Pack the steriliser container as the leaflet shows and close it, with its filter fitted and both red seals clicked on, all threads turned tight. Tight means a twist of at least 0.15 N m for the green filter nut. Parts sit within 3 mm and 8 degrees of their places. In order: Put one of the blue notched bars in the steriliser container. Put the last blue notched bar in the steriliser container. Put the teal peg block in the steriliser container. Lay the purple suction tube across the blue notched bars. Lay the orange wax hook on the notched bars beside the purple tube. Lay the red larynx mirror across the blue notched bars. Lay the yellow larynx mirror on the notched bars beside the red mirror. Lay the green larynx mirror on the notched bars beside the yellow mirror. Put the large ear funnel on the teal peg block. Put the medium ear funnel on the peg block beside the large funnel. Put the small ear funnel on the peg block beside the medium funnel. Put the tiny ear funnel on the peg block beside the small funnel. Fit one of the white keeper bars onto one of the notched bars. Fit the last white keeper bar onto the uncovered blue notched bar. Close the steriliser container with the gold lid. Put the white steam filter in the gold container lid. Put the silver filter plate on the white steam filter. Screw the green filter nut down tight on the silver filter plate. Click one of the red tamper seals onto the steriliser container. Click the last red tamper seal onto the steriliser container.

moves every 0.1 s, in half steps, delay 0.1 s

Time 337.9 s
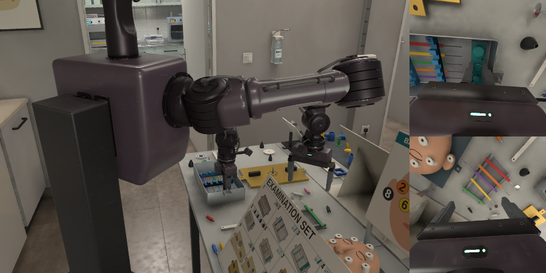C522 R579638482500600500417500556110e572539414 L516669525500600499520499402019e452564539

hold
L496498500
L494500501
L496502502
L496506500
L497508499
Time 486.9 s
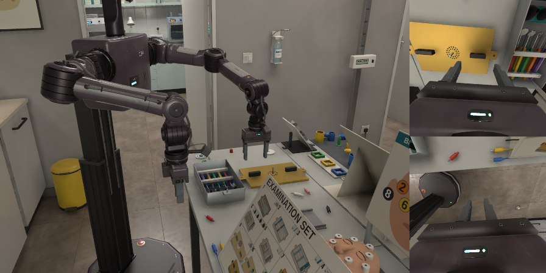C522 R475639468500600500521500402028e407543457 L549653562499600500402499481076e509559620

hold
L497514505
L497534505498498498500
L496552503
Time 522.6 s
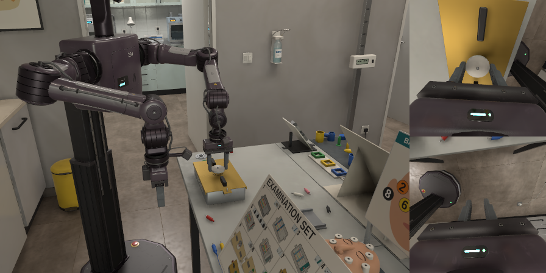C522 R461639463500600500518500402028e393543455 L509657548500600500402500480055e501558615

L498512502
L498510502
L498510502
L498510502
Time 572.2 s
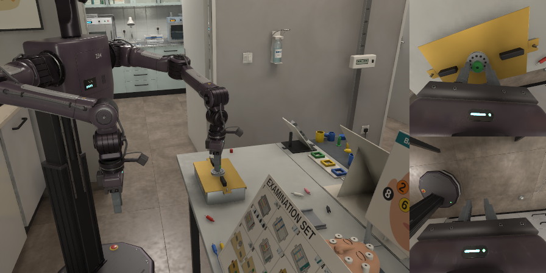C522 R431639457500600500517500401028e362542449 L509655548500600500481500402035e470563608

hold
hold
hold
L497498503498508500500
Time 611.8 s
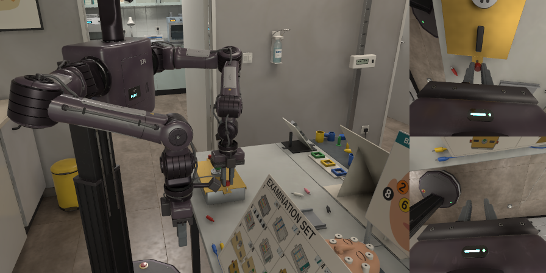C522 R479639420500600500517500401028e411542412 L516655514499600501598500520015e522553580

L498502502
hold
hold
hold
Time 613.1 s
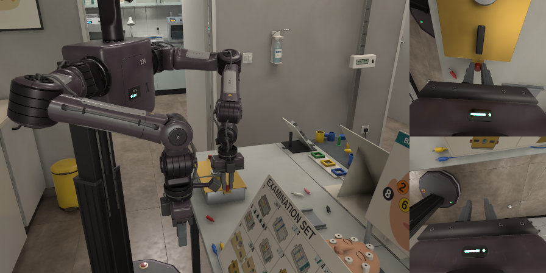C522 R479639420500600500517500401028e411542412 L516659514499600501598500519015e521556579

L498510502
L498508502
L498498502
hold
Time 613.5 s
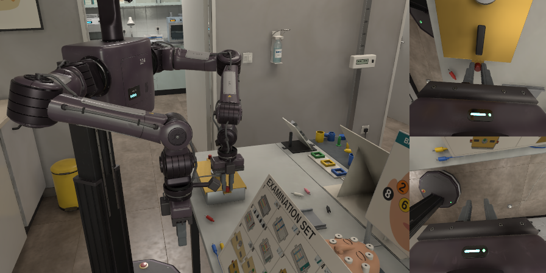C522 R479639420500600500517500401028e411542412 L516660514500600501598500519015e521556578

hold
hold
hold
hold
L498500502
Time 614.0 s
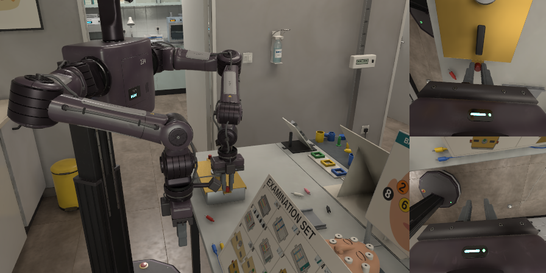C522 R479639420500600500517500401028e411542412 L516660514500600501598500519015e521556578

L498504502
L498506502
L498508502
L498512502
L498514502
L498518502
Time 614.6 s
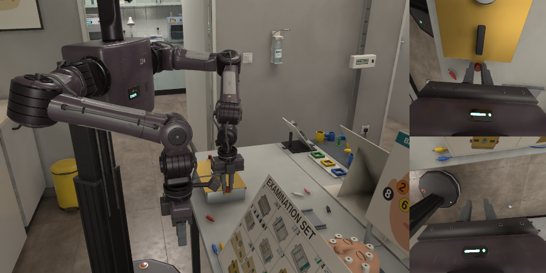C522 R479638420500600500517500401028e411542412 L516660514500600501598500519015e521556578

L498520502
L500500502
hold
hold
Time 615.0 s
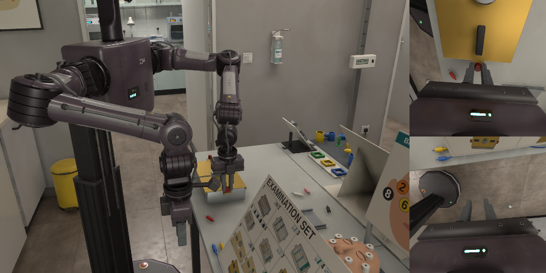C522 R479639420499600500517500401028e411543413 L516660514499600501598500519015e521556578

hold
hold
hold
L498498502500500500509
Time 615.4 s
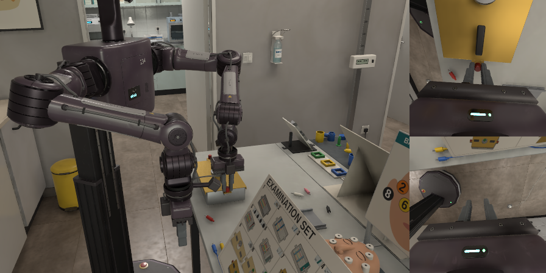C522 R479639420500600500517500401028e411542412 L516660514500600501598500519015e521556578

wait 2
L498496502
L498494502
L498492502
L498490500
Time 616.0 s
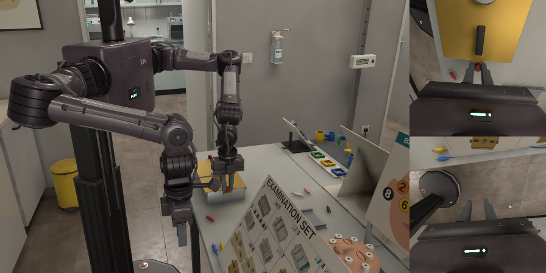C522 R479639420500600500517500401028e411542412 L516660514499600501598500519015e521556578

L498488500500500500509
L498486502
hold
hold
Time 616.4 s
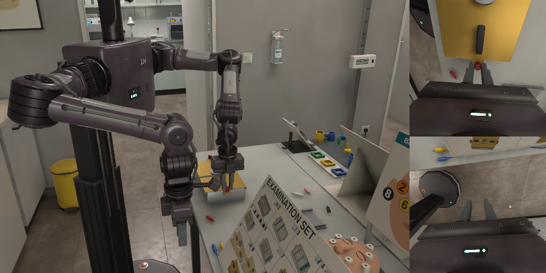C522 R479639420500600500517500401028e411542412 L516659514500600502598500519016e522555579

L498496502
hold
hold
L498498502500500500510
L498498502500500500508
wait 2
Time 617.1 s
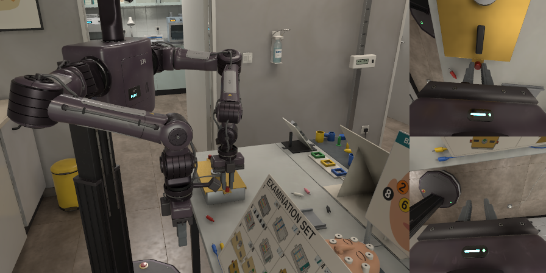C522 R479639420500600500517500401028e411542412 L516658514499600502598500519015e521555578

hold
hold
L499490504
L499474504
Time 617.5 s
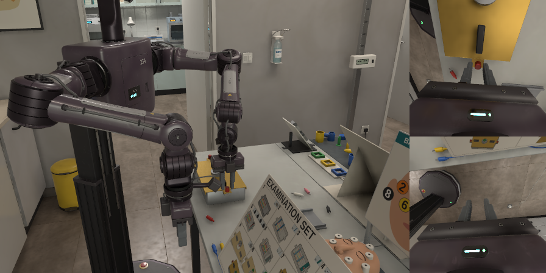C522 R479639420500600500517500401028e411542412 L516658514499600502598500519024e522555579

L502454510500500500516
L508436519
L520440543
L534460572498500500500
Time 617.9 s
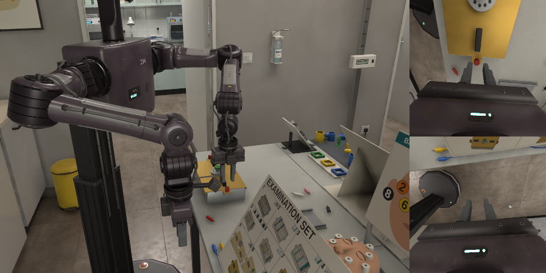C522 R479639420500600500517500401028e411542412 L517647516499600501598500519032e522548585

L545478595
L551486604
L552490605500500500500
L553490605e479484584
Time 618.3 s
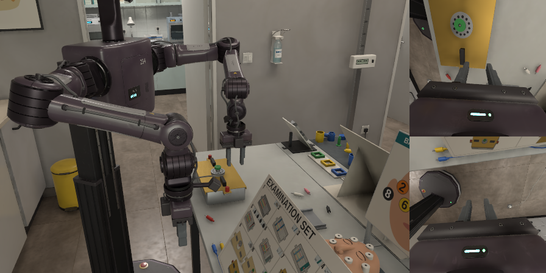C522 R479639420500600500517500401028e411542412 L528643537499600501598501519040e521545607

L552490605
L551488604500500498500
L552490605
L554490607
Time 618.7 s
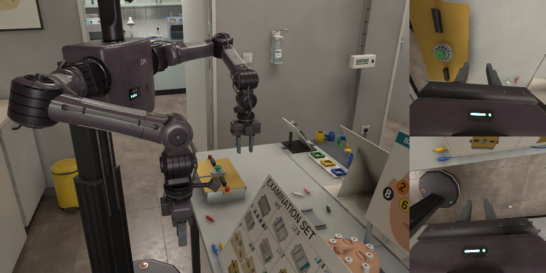C522 R479639420500600500517500401028e411543412 L539640559500600500598500519040e514543626

L547490594500500500500
L537492574
L525494550
L515496530
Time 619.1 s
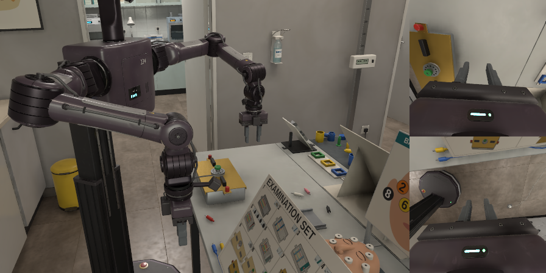C522 R479638421500600500517500401028e411543412 L549639578500600500598500519040e508544635

L505498515
hold
hold
hold
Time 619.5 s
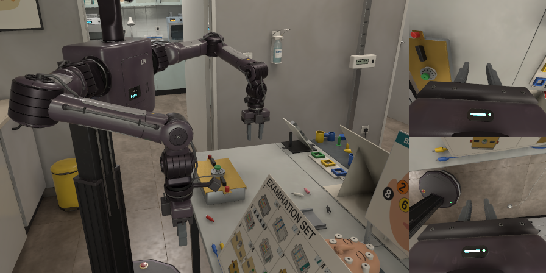C522 R479639420500600500517500401028e411543412 L551639581500600500598500519040e507544635

L498498500
hold
L498498498
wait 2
L496498501
hold
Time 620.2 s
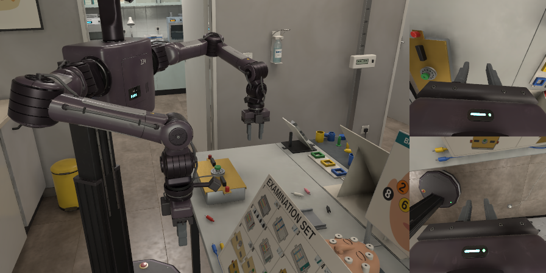C522 R479639420500600500517500401028e411543412 L551638581500600500598500519040e507544635

hold
hold
hold
hold
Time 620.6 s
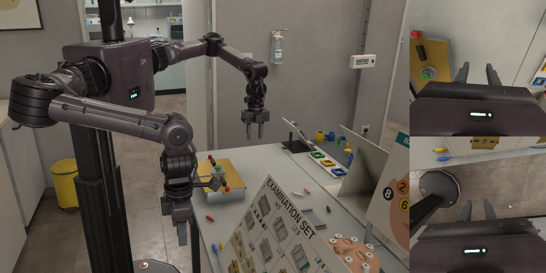C522 R479639420500600500517500401028e411543412 L550638581500600500598500519040e507544635

hold
hold
hold
hold
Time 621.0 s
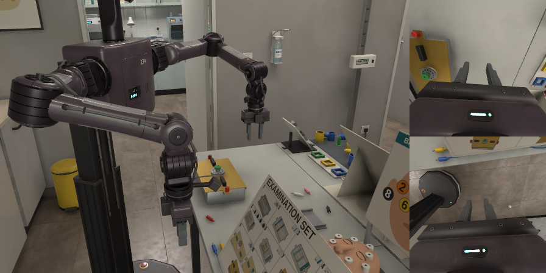C522 R479639420500600500517500401028e411543412 L550638581500600500598500519040e507544635

done
